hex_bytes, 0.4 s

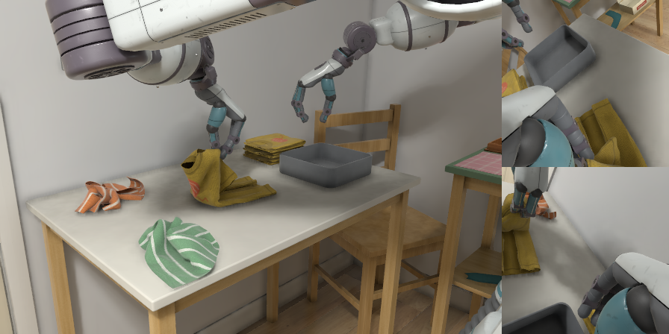R 185 264 1321, 0 100 0, -98 0 20, 32, tips 21 32 153, 30 84 155, 6 84 155. L -80 312 1108, -22 97 -14, -79 -26 -55, 0, tips 14 -55 150, 26 -68 154, 5 -69 154. Camera 439, 0 30 95, 100 0 0

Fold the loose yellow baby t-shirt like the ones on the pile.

800800800800800800B9E80080080080080080080080080080B6C48256E9804800FFF800800800800800800800800800
